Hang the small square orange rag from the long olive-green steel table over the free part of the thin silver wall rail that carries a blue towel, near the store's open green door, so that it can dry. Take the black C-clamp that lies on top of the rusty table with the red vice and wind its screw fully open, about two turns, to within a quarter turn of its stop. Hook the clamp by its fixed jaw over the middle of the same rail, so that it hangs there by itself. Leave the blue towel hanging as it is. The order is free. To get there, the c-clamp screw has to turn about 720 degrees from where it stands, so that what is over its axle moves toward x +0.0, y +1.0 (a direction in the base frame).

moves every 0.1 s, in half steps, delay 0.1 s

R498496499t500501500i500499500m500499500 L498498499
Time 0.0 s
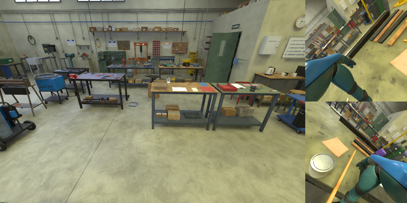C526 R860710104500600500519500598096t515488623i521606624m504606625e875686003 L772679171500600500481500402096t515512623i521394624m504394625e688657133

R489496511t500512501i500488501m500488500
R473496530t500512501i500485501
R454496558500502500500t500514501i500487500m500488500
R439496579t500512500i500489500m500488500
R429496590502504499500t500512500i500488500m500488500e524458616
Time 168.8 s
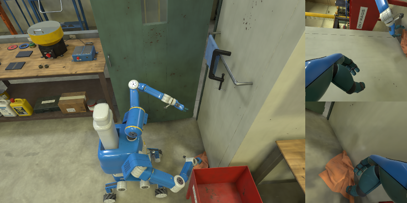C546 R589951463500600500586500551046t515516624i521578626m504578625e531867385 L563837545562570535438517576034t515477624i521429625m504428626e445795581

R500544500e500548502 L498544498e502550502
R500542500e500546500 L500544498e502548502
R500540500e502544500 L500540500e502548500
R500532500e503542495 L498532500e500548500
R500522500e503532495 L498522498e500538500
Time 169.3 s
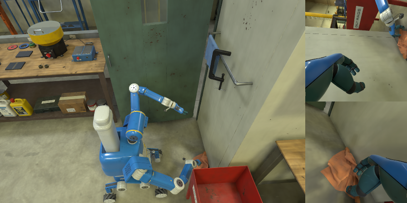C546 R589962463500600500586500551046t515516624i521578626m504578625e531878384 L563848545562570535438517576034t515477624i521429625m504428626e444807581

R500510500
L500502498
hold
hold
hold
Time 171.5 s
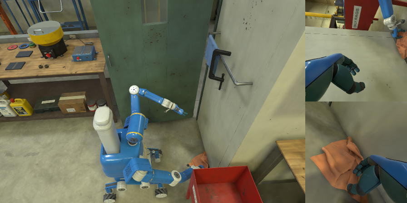C546 R600984459500600500584500555035t515522624i521572625m504572625e528887404 L563850545562570535438517576034t515477624i521429625m504428626e444809581

R500504500
R500504500
R500504500
R500504500
R500504500
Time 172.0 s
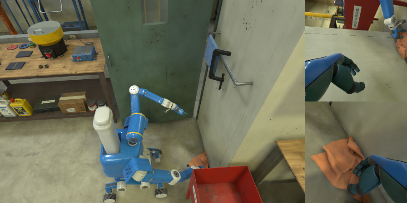C546 R600986459500600500584500555035t515522624i521572625m504572625e526888407 L563850545562570535438517576034t515477624i521429625m504428626e444809581

hold
hold
hold
R498498498
R498500498
R498502498
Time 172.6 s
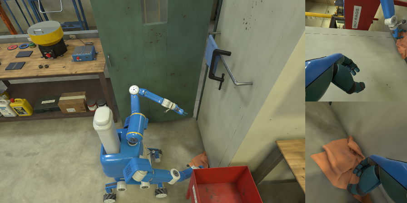C546 R600986459500600500584500555035t515522624i521572625m504572625e526889408 L563850545562570535438517576034t515477624i521429625m504428626e444809581

R498504500
R500504500
R500504500
R500504500
hold
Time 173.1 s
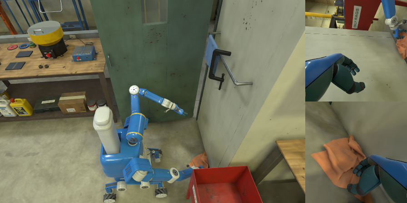C546 R600988459500600500584500555035t515522624i521572625m504572625e524890412 L563850545562570535438517576034t515477624i521429625m504428626e444809581

hold
hold
hold
R500498500
R500500500t499499501
R498502500
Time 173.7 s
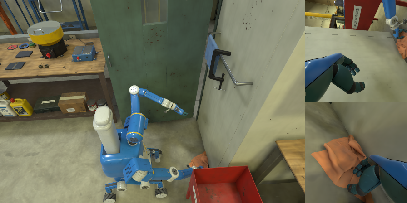C546 R601988459500600500584500555035t516522624i521572625m504572625e523890414 L563850545562570535438517576034t515477624i521429625m504428626e444809581

hold
hold
R498504498
hold
R498502498
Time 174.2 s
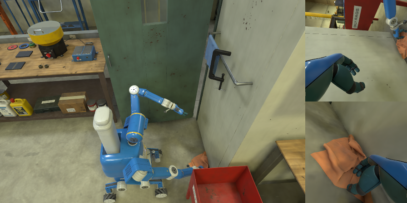C546 R601988459499600500584500555036t515521625i521572625m504572625e523890417 L563850545562570535438517576034t515477624i521429625m504428626e444809581

hold
R495502497t500501500
hold
hold
Rt500501499
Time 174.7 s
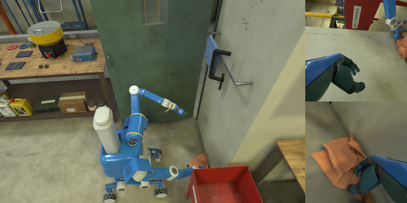C546 R601988459499600500584501555036t515521625i521572625m504572625e523890415 L563850545562570535438517576034t515477624i521429625m504428626e444809581

hold
Rt500506500i500496500m500496500
Rt500504500
Ri500496500m500496500
Rt500499500i500496500m500496500
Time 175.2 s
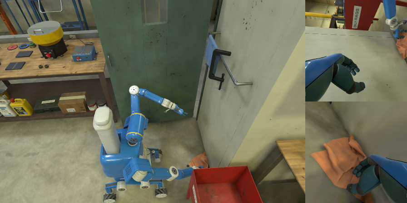C546 R601988459499600500584501555032t515521624i521568625m504569625e523890415 L563850545562570535438517576034t515477624i521429625m504428626e444809581

Ri500496500m500496500
Ri500496500m500496500
Ri500496500m500496500
Ri500496500m500496500
Ri500495500m500495500
